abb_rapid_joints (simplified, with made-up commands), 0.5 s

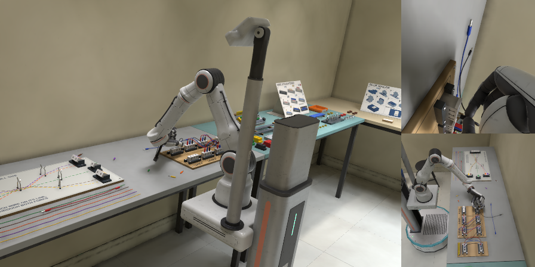R joints -4 26 120 -121 75 48, 596 -219 67, -18 -92 -36, 98 -19 0, 0, tips 23 57 155, 26 77 157, 9 64 89, -14 61 80, -31 60 72. Torso joints 414. Base. Camera -767 1263 785, 61 -73 -31, -74 -66 12
MoveAbsJ [-4.4,26.2,120.4,-121.3,74.8,47.7], v10, fine, tool0;
g_MoveTo 0.0;
Set_thumb [23.2,56.6,154.6];
Set_index [26.0,77.3,157.1];
Set_middle [9.3,64.1,89.2];
Set_ring [-14.4,61.4,79.7];
Set_little [-31.0,59.5,72.3];
Set_torso [414.0];
Set_base [0.0,0.0,0.0];

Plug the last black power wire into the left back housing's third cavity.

MoveAbsJ [-4.5,27.1,120.7,-121.6,74.9,48.6], v20, fine, tool0;
Set_thumb [27.2,79.6,140.6];
Set_index [31.0,54.3,142.1];
Set_middle [9.3,64.2,88.9];
Set_ring [-14.4,61.4,79.3];
Set_little [-30.9,59.5,72.0];
Set_base [0.0,0.1,0.0];
